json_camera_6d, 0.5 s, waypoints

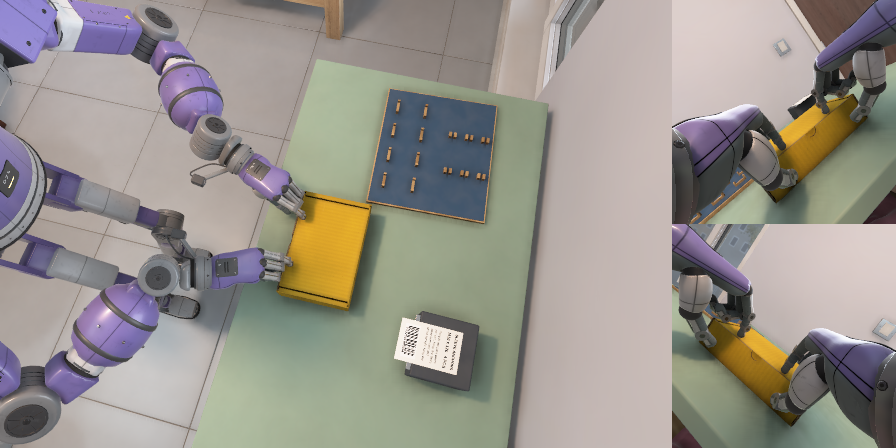R -118 86 883, 58 19 79, 80 -27 -53, 19, tips 15 25 124, 16 73 126, 6 43 74, -10 40 66. L -90 -25 920, 50 56 67, -67 -24 70, 19, tips 15 -24 124, 15 -73 125, 6 -44 74, -10 -40 66. Base. Camera 912, -3 -32 -95
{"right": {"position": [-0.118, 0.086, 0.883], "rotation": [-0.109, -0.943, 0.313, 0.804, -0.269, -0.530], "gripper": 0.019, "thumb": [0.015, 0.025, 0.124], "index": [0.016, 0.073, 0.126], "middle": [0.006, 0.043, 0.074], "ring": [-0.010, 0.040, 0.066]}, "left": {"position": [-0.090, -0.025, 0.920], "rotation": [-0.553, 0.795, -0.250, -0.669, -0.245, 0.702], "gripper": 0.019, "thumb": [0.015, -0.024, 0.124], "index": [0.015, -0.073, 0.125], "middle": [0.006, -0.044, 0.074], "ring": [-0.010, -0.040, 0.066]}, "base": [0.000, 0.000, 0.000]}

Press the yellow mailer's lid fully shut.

{"right": {"position": [-0.112, 0.067, 0.835], "rotation": [-0.112, -0.942, 0.318, 0.848, -0.257, -0.464], "gripper": 0.006, "thumb": [0.015, 0.024, 0.124], "index": [0.017, 0.053, 0.121], "middle": [0.006, 0.044, 0.075], "ring": [-0.010, 0.040, 0.066]}, "left": {"position": [-0.086, -0.037, 0.870], "rotation": [-0.563, 0.787, -0.253, -0.705, -0.298, 0.644], "gripper": 0.007, "thumb": [0.015, -0.024, 0.124], "index": [0.018, -0.053, 0.121], "middle": [0.006, -0.043, 0.074], "ring": [-0.010, -0.040, 0.067]}, "base": [0.000, 0.000, 0.000]}
